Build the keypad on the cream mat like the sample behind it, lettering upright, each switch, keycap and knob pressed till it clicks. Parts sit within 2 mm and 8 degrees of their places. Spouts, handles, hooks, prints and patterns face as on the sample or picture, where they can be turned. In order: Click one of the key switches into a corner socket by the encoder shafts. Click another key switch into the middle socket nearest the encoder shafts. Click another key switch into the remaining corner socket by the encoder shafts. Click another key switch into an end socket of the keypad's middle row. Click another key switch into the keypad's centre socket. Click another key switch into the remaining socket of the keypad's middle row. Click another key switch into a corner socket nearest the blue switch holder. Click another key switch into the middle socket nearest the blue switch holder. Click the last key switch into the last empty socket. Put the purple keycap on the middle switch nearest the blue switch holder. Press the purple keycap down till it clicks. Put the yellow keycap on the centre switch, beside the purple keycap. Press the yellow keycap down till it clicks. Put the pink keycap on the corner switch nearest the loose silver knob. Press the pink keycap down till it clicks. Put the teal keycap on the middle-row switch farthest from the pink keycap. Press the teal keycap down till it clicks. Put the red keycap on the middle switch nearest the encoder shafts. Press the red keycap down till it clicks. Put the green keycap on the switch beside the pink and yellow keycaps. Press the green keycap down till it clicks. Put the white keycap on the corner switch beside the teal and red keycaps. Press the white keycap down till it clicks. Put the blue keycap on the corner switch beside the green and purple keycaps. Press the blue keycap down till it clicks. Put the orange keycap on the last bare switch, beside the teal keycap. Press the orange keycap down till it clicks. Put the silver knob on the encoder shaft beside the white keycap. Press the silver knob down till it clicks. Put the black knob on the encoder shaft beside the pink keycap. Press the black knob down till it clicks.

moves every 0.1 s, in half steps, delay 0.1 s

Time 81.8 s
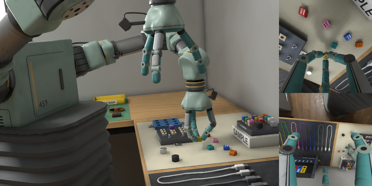C510 R513522432500600500536500593142t500418647i571541647m429541647e469477379 L536581495500600500589499455016t500515646i514492647m486492646e520501560

L445480602500594500500e442480596
L445484602502594500500e440494594
L446490600502594500500e436516597
L448494597502594500500e432528597
L454500585502586500500e435538587
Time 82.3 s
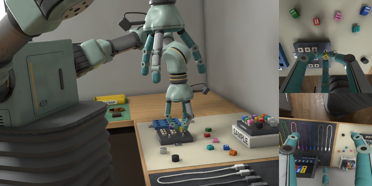C510 R513522432500600500536500593142t500418647i571541647m429541647e469477379 L526579516501600500543499409016t500515646i514492646m486492646e507501581

L461504570502574500500e446536566
L474506547502552500500
L485504524502530500500
hold
hold
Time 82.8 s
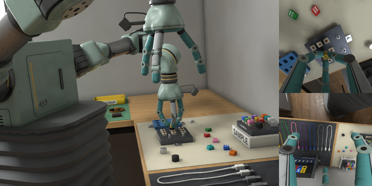C510 R513522432500600500536500593142t500418647i571541647m429541647e469477379 L521580526501600500509500400016t500515646i514492646m486492646e499505591

hold
hold
L496502502500506500500
L496506502500512500500
L496510502e502512500
L498512500e504518498
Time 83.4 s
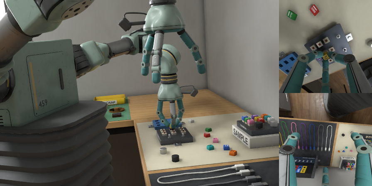C510 R513522432500600500536500593142t500418647i571541647m429541647e469477379 L521581526500600500505500400016t500515646i514492646m486492646e499506591

L498508500
hold
Li492502497m507504496
hold
Li492500497
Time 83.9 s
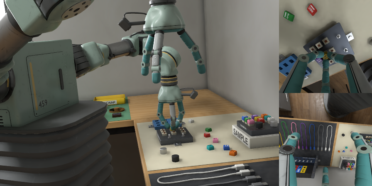C510 R513522432500600500536500593142t500418647i571541647m429541647e469477379 L521582526500600500503500400012t500514645i513494646m486494645e499508591

Lm507501498
Li491501497
Lt500499500i496501499m504500499
Lt500501500i500501500m500500499
L496498502t500502500i501500500m499499500
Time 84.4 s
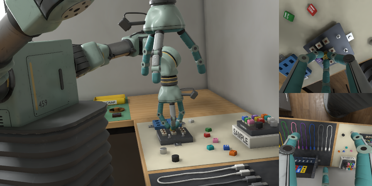C510 R513522432500600500536500593142t500418647i571541647m429541647e469477379 L521582526500600500503500400012t500513645i513494646m486495645e499508591

Lt500503500i502498500m498498500
L498490500t500503499i503497499m497498500
L498480500t500503500m497498500
L498474500m499499500
Lt500502501i502498501m499498501
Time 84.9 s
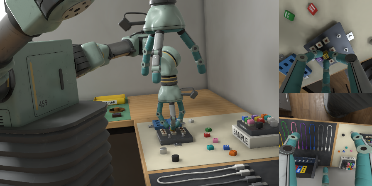C510 R513522432500600500536500593142t500418647i571541647m429541647e469477379 L521582526500600500503500400020t500518645i516492646m483493645e499508591

Lt500503501i502498501m499497501
hold
Lm499498501
hold
Lt500497500i496501500m502501500
Lt500496500i496502500m504502500
Li496502500
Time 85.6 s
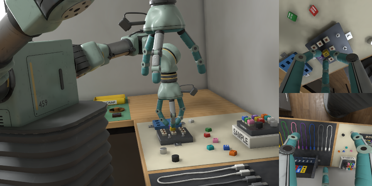C510 R513522432500600500536500593142t500418647i571541647m429541647e469477379 L521579526500600500503500400024t500520646i517490647m482490646e498507592

Lt500496500i496503500m504502500
Lt500496500i496502500m504502500
Li496502500m504502500
Lt500496500i496502500m504502500
Lt500496500i496503500m504502500
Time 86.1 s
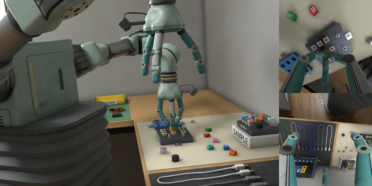C510 R513522432500600500536500593142t500418647i571541647m429541647e469477379 L521579526500600500503500400012t500514646i512493647m488493646e498507592

Li496503500m504502500
Lt500496500i495503500m504502500
Lt500496501i495503500m504502500
Lt500496501m504502500
L498500498t500495500m504502500
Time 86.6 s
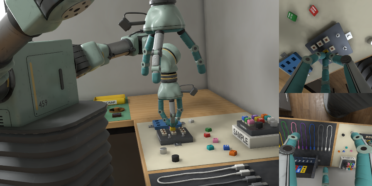C510 R513522432500600500536500593142t500418647i571541647m429541647e469477379 L521579526500600500503500400001t500509647i507496648m493496647e498507592

L498514498t500495498i492504496m506504497
L498530498t500495497m507504496
L496532500t500495497
L496528500500500502500t500480488i475515481m525514482
L496510502t500467474i461523458m539523459
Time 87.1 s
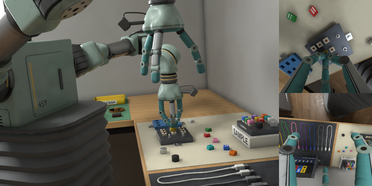C510 R513521432500600500536500593142t500418647i571541647m429541647e469477379 L521580526501600500503500400000t500507647i506496647m493496647e499508591

L496496502t500461464i456526442m544526443
L496492502
L496490500
Li457526443m543525444
Lt500463466
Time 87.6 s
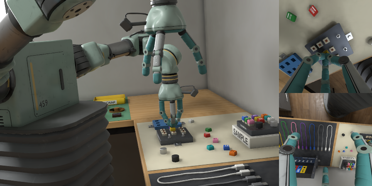C510 R514522432500600500536500593142t500418647i571541647m429541647e469477379 L521580526500600500503500400000t500504645i504496646m495497646e499508592

hold
hold
L516492488500506500500t500467470i460524450m540524451
L533488474500510500500t500484487i476515477m523514478
L562490455500516500500t500509499i504498497m496498497
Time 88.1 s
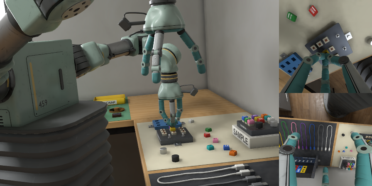C510 R513522432500600500536500593142t500418647i571541647m429541647e469477379 L522579526500600500501500400000t500505645i504496646m495497646e500507590

L584498442500520500500t500518501i516491501m485491501
L597510431500522500500m485491502e573482410
L603518428500522500500e572490406
L601524428498522498500i505497501m495497501e566496405
L595526433498522498500
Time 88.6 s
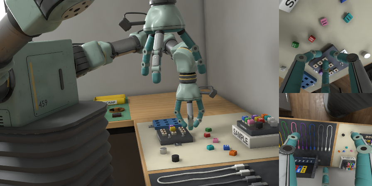C510 R514522432500600500536500593142t500418647i571541647m429541647e469477379 L540581513499600500487500401029t500523646i519489647m480489647e514504573

L577526445498520498500
L557524459500518498500t500499501i499501500m501500500
L533518474
Lt500499500
hold
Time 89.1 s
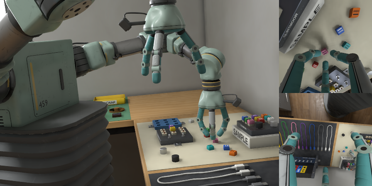C510 R513522432500600500536500593142t500418647i571541647m429541647e469477379 L554586504499600500475500403029t500522647i519489647m481489647e520505562

hold
hold
L500500504
L501506506500498500500
L501510506
L500514504
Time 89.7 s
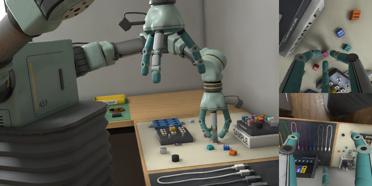C510 R513522432500600500536500593142t500418647i571541647m429541647e469477379 L555587504500600500475500403028t500522647i519489647m481489647e520506562

hold
hold
hold
hold
Lt500496500i495503500m504503500
Lt500495500
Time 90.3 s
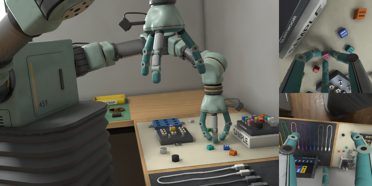C510 R513522432500600500536500593142t500418647i571541647m429541647e469477379 L555589505500600500476500403028t500522647i519489647m481489647e520507562

Lt500495500i495503500m505503500
Lt500495500i494503499m505503500
Lt500495500i494503500m505503500
Lt500498499i496502498m504502498
Lt500495497i492505495m508504495
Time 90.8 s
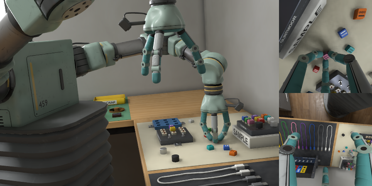C510 R513522432500600500536500593142t500418647i571541647m429541647e469477379 L555589504500600500476500403017t500516647i514492648m485492648e520507562

Lt500494496i491505494m509505494
hold
L496490500
L492480501500498498500m508504496
L473470507500494498500
